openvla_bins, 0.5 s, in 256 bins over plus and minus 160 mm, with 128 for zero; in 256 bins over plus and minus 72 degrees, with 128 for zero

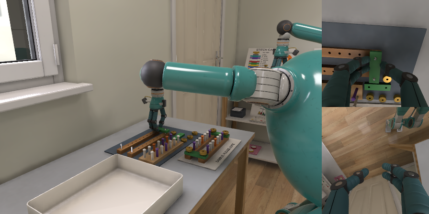R 616 -167 1307, 2 96 27, -80 18 -57, 30, tips 0 -24 145, 12 23 147, -12 23 147. L -13 92 1168, 1 96 26, 56 -22 79, 21, tips 0 19 145, 12 -19 146, -12 -19 147. Base. Camera 445, -2 -96 -27

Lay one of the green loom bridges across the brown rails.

128 128 128 128 128 128 60 128 128 128 128 128 128 128 128 128 128 132 129 128 128 128 12 128 128 128 128 128 128 128 128 128 128 128 128
